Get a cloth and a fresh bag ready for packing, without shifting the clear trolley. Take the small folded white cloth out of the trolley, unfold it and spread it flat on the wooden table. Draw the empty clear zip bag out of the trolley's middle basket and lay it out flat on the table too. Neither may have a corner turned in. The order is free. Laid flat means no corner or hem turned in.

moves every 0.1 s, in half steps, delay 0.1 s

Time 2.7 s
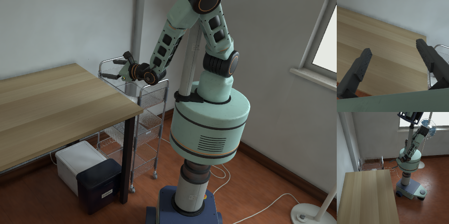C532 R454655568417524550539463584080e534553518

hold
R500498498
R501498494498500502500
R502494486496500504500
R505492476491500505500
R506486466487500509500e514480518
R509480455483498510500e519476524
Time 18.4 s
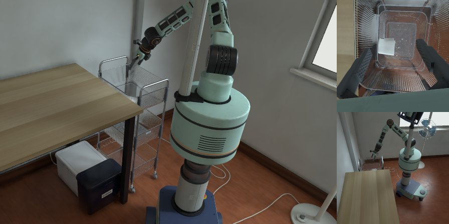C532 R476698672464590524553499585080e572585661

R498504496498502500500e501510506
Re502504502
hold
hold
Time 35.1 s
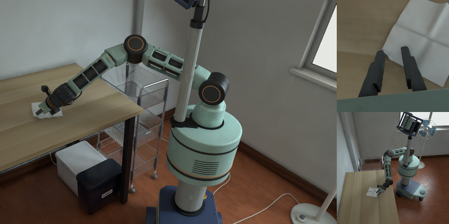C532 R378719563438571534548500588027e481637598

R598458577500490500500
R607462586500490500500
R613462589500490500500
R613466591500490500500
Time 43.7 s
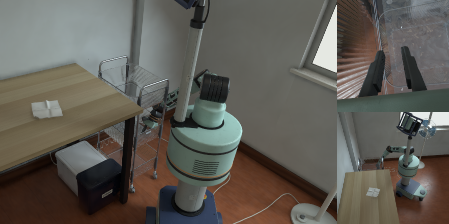C532 R499822665462583458427500568027e581703664

hold
hold
hold
R500504498502500498500
R502508498
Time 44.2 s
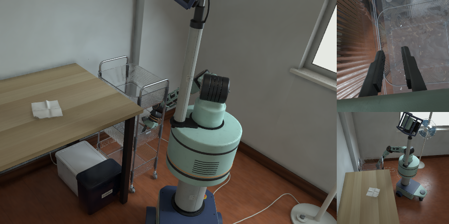C532 R499823665462583459427500568027e581703664

R504516498504500496500
R506520499505500494500
R504520498507500495500
R502516498504500496497
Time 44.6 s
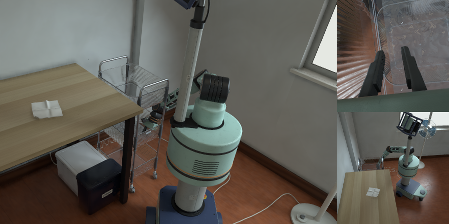C532 R500826665464585461427500568027e579703665

R500510500504500498500
R502510498502500498492
R500510498
R500510496500500498488
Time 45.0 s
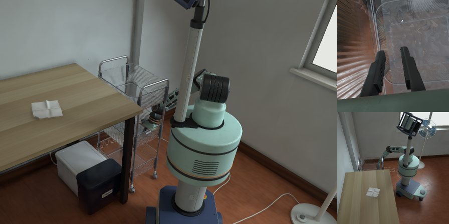C532 R500827665465586463427499568017e578703665

R500508496
R500506496498500500494
R498510496500500500494
R496508496500500500500
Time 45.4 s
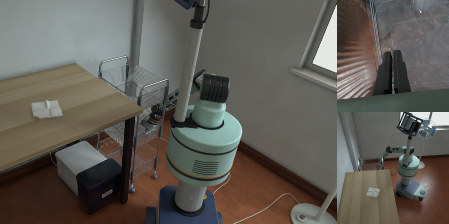C532 R500827665465586462427500568002e578704664

R498508496500500500495
hold
hold
hold
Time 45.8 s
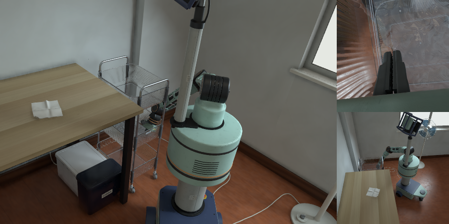C532 R500828665465586463427500568002e577704664

hold
R498506498
R498500498500498502500
R498492498500498504500
R496478500499496510500
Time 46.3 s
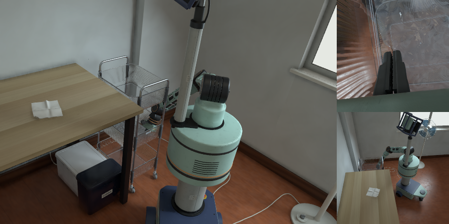C532 R500827664464586462427499568002e578704664

R494460501498496516500
R491446507499494524500e557500496
R487440507501492530500e567506491
R483440508504490535500e572516486
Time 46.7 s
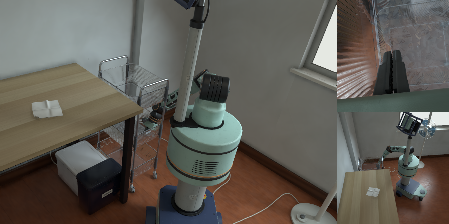C532 R499822665458582461425493566002e585703664

R481442508508490537500
R477444509510490539500e563522481
R479446510509490541500e555520480
R479450510510490539500e542516483
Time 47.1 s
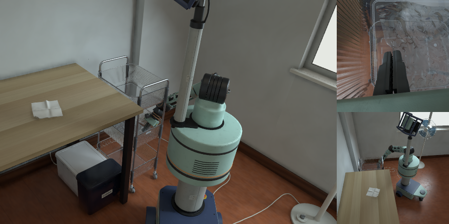C532 R495812666444573462425474561002e595706661

R483456510510492535500e534512486
R485466506507494527500e523508491
R489476505506496519500e515506494
R494486501
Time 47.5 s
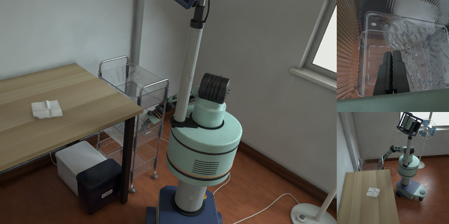C532 R493805668433564463429458556002e600708659

hold
hold
hold
hold
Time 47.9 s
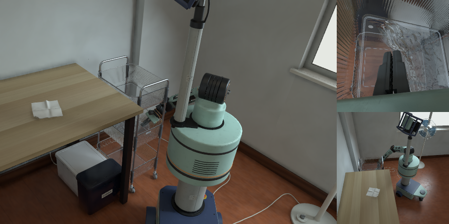C532 R492804668431562463429455555002e600708659

hold
hold
hold
hold
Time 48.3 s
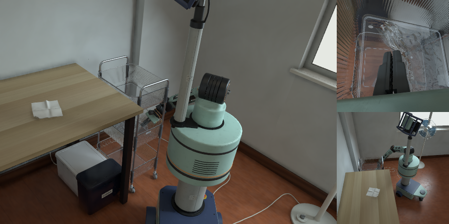C532 R492804668431562463429455555002e600708659

hold
R500494502502498504500
R498490504505496507500e502496502
R495480508509490513500e502494502
R493472509514486520500e502490504
R491462511519480526500e504492502
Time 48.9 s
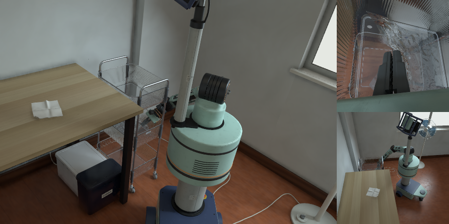C532 R492802669430561463430450551002e601707659

R489456513523478531500e504492502
R488452515524474535500e500492504
R488452517522474535500e495490506
R492454517522472535500e491494505
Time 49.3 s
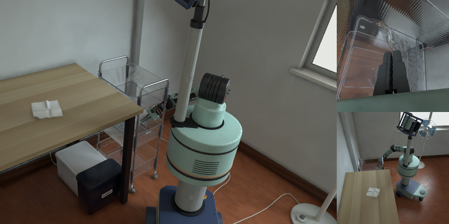C532 R490795671425553461434433535002e601705660

R494456519518472534500e481498506
R496458520516468534500e471500507
R497460524512466534500e459498507
R499462524513464532500e447500510
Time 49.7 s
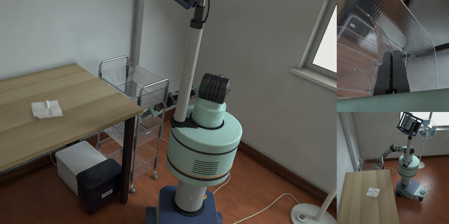C532 R489788674423543453444419517002e597705661

R507466527511466529500e440498511
R517470532511468525500e440494513
R526476541512470521500
R538482553512476515500
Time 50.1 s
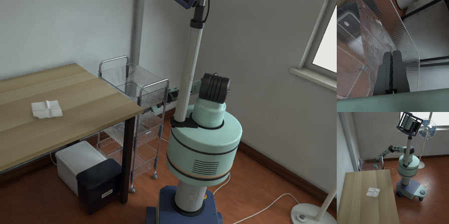C532 R491783679427535441456410501002e588704663

R550490560513480510500
R559494563512488499500
R563494563509494491500
R563488563506504481500
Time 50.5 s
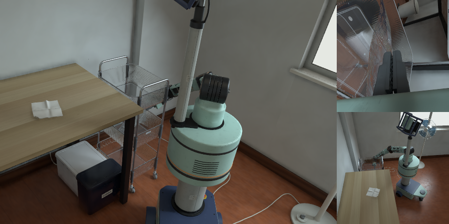C532 R499781688432536436461408490002e583704664

R562484561503510472500
R560482559502518464500
R562480557501522458500
R562476555499524458500
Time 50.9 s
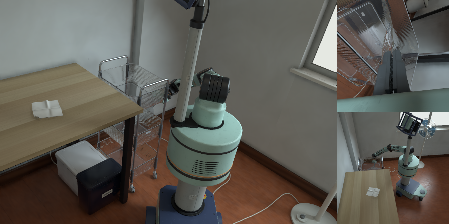C532 R509779698435547441447416491002e587695667

R564472555497524457500
R560460555497526457500
R556446555497528459500
R556422557496530461500
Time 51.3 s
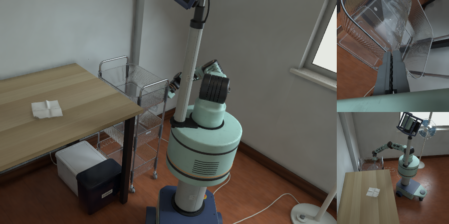C532 R519774707440562449427431502002e591682669

R554406554494532463500e527396507
R550394554494532463500
R549386552492534465500
R543380549494534467500
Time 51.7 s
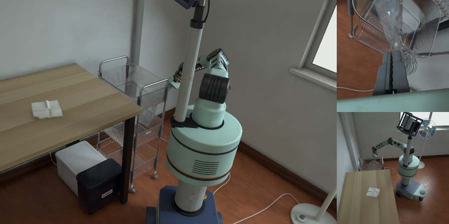C532 R528759716446572457416448518002e596664670

R538376542493532469500
R524372535493530473500
R513368528493528475500
R500362518492526479500e486404482
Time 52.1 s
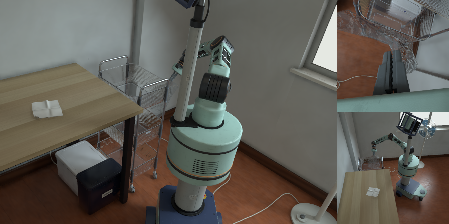C532 R534739723451579463414464536002e595645668

R494358513492524481500
R491358509492524483500
R489358509492524483500
R487358509492524483500
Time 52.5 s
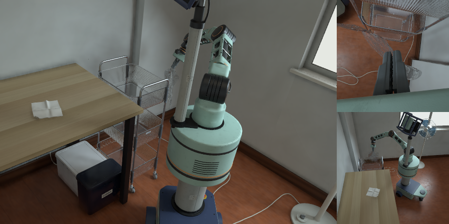C532 R533713725456583467417476551002e592630664

R487358511492524483500
R487358511492524483500
R487358509492524483500e466446476
R478366500492522485500
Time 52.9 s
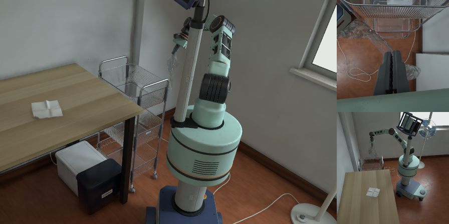C532 R531693727459586468422485561002e586618659

R463376488493518487500
R443394471493514491500
R422408459493510493500
R408422445492506495500
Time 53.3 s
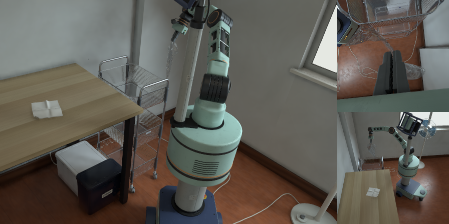C532 R524673725462587469429493570002e580611656

R396430438492504497500
R389434433494504497500
R389438431494504499500
R387444427494504499500e457468473
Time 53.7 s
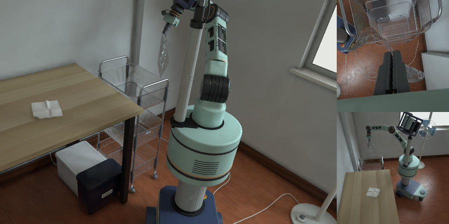C532 R508662716463587467430498572002e571604651

R390454423e461470473
R390468419
R389480413498500500500
R389492409
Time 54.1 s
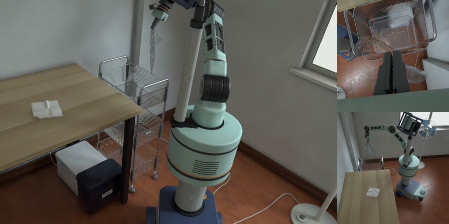C532 R489655703463586465431500573002e565599646

R390498407
R392500407500498500500
R392502405
R392502405
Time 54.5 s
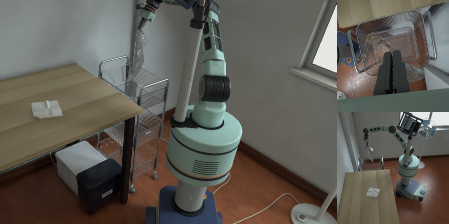C532 R471654689463586464431500572002e557595641

R390502405e452494479
R390502405
R392502405500498502500
R392502405
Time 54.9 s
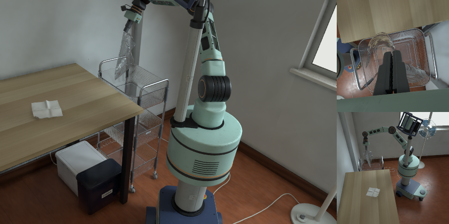C532 R453655674463586464431500572002e548595638

R392502405
R390502407500498500500
R390504405
R390502405
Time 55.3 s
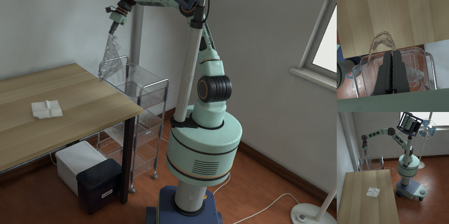C532 R435656659464586464430500571002e537596634

R392502405
R401500412
R412502424
R432502442500498502500
